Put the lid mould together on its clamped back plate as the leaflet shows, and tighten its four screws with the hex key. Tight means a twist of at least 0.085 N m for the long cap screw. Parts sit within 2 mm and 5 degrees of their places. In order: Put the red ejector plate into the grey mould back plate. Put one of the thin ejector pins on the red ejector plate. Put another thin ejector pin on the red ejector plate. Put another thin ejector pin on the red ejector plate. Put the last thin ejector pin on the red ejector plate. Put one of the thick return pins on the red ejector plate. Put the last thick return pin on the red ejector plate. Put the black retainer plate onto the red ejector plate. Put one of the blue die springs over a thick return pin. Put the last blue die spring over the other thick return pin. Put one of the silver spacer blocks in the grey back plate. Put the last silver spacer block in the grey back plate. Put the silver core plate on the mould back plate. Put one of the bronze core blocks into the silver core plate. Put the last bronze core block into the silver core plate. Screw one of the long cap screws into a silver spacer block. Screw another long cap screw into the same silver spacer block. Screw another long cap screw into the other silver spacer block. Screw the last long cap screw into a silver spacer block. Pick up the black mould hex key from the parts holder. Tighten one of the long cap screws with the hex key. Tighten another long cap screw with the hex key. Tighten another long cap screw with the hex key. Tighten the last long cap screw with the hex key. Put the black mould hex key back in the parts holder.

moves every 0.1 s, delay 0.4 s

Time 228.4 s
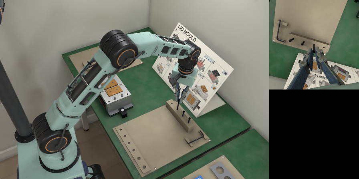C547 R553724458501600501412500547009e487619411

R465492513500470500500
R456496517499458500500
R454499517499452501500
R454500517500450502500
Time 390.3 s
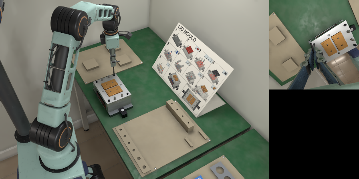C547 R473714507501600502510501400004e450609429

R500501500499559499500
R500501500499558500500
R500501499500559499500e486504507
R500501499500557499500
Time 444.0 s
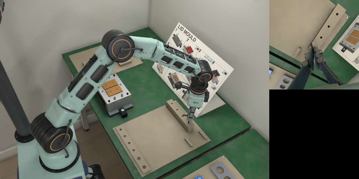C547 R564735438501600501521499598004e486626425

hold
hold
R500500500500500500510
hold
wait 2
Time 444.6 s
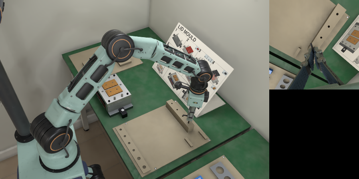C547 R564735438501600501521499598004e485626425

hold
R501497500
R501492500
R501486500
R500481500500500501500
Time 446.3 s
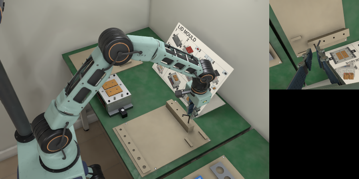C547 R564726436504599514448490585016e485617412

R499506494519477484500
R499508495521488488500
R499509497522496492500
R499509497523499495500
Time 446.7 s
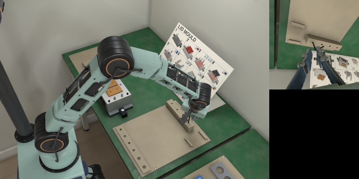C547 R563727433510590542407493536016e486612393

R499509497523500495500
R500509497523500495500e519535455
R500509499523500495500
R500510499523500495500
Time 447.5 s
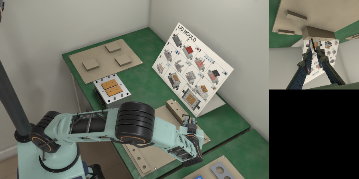C547 R562734430519543588402501520016e500631352

hold
hold
R500501503500500499500
R501503506499500499500
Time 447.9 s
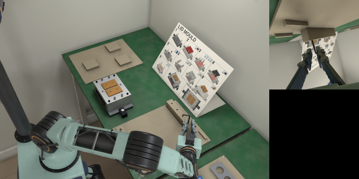C547 R562738430520525595402501520016e505647342

R501504509499500499500
R502503511499500498500
R502502509
R501502506
hold
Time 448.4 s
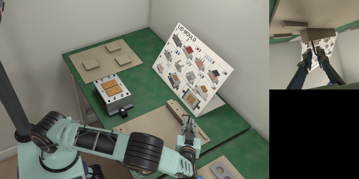C547 R562739431520526595402502520016e506648342

hold
hold
R500500500500500500484
hold
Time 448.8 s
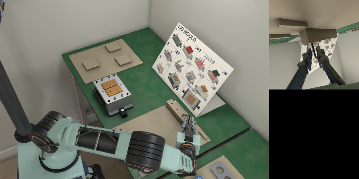C547 R563740435521526594402504520016e507649343

hold
hold
hold
hold
R501499500500500501500
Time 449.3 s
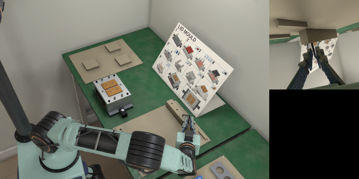C547 R563740435521526594402504520007e507649343

R501497499500500503500
R501494499501500503500
R501490500
R501483500
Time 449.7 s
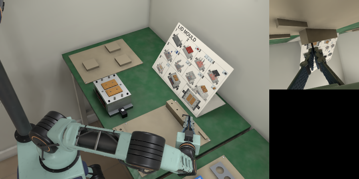C547 R563740435521526594402504520005e507649343

R500474500
R501471497498501500500
R504474493494503501500
R507481489489506503500
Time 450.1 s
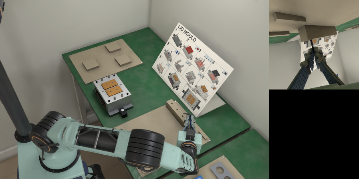C547 R564736435520526595402501520005e506647344

R509488488484509505500
R509494488481511507500
R508496489480512508500
R509498488480512509500
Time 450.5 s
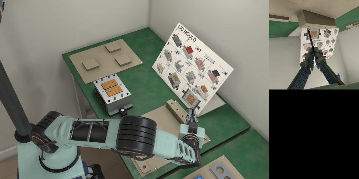C547 R565725433523532592403501524005e501635346

R509500488480512509500
R510504490480512510500
R509507492481513511500
R508510493482513512500
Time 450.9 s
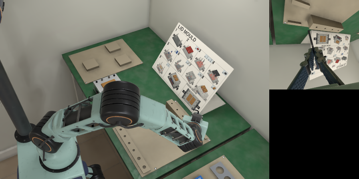C547 R569722428532558574408500540005e491618357

R507512494482512513500
R506514496482512514500
R505516498483513515500
R504517499483513516500
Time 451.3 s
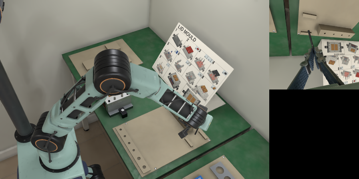C547 R572724424533581549417500556005e485610376

R504518499484512516500
R504518500485512516500
R504519500486513517500
R503520500487512518500
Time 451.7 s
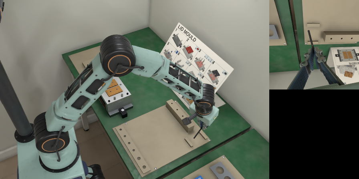C547 R575729422520596522430499571005e487613397

R503522501489512518500
R502524500492510514500
R500525500496506508500
R499520500499502504500
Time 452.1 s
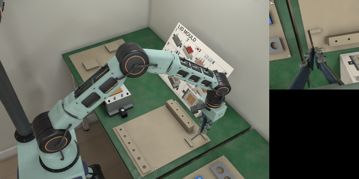C547 R577737422497600498444500583005e497630412

R500513500
R500508500
hold
hold
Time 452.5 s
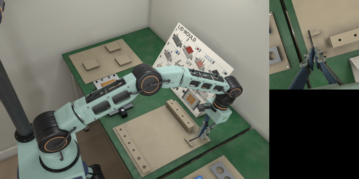C547 R578747422478597489455500589005e509654415

hold
hold
R500501501499500499500
R500502502498500499500
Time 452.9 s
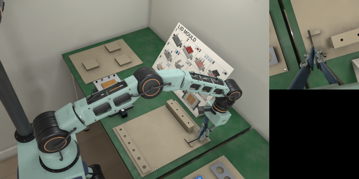C547 R578749422478597489455500589005e510657414

R500503502
R500504501
R500503500
R500502500
R500502500
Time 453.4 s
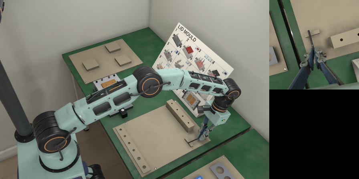C547 R578750423479597488455502589005e510657415

hold
R500500500
hold
hold
hold
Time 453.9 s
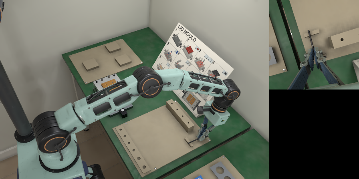C547 R578751423479597488455502589005e510658415

hold
hold
R500500500500500500524
hold
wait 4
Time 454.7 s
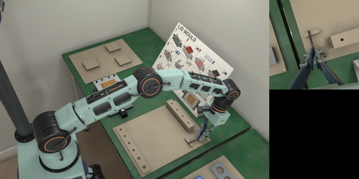C547 R578751423479597487455502589010e510658415

hold
R501495501
R503489501
R504478502
R503469502
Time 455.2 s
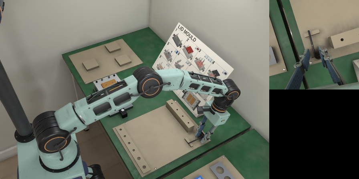C547 R578751423479597487455502589030e510658415

R497461501502500497500
R489458498504500494500
R477458494505500492500
R470465490505500491500
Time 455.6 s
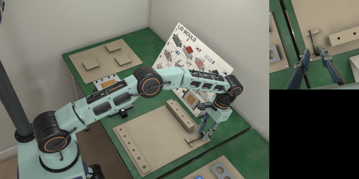C547 R579744424479597488455502589030e510657415

R467469489504500491500
R468474489504500493500
R473480491503500495500
R479485493502500497500
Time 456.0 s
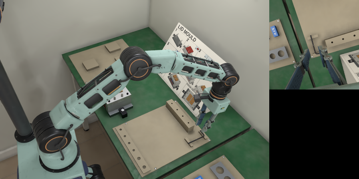C547 R572727422489599494455500589030e500635414

R487490496
R492493497
hold
hold
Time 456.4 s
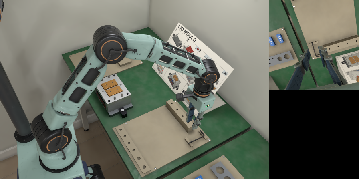C547 R559716418500600500455500589030e481613409

hold
hold
hold
hold
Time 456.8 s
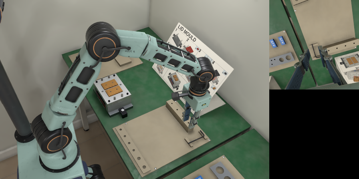C547 R556714417500600500454500589030e476609407

hold
hold
hold
hold
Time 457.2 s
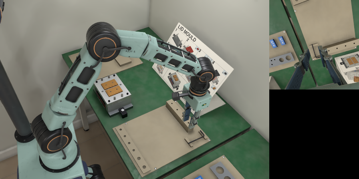C547 R557714417500600500455500589030e477609407

hold
hold
hold
hold
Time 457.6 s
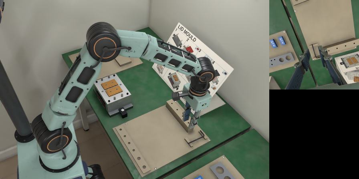C547 R557714417500600500455500589030e477609407

done
